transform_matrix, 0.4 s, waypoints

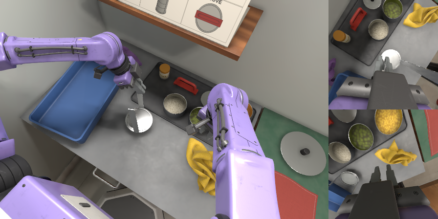R 497 -98 191, -1 -1 -100, -30 -96 1, 20. L 508 183 197, 18 -37 -91, -90 -44 0, 7. Base. Camera 219 -79 798, 40 22 -89, 55 -84 4
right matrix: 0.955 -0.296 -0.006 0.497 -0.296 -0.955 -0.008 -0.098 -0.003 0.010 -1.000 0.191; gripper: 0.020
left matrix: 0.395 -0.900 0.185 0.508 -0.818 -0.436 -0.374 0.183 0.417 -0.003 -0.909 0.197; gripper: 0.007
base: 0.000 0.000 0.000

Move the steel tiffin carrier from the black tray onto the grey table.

right matrix: 0.944 -0.330 -0.001 0.505 -0.330 -0.944 0.003 -0.069 -0.002 -0.003 -1.000 0.181
left matrix: 0.169 -0.983 0.078 0.479 -0.893 -0.186 -0.410 0.160 0.417 -0.001 -0.909 0.189; gripper: 0.000
base: 0.000 0.000 -0.001
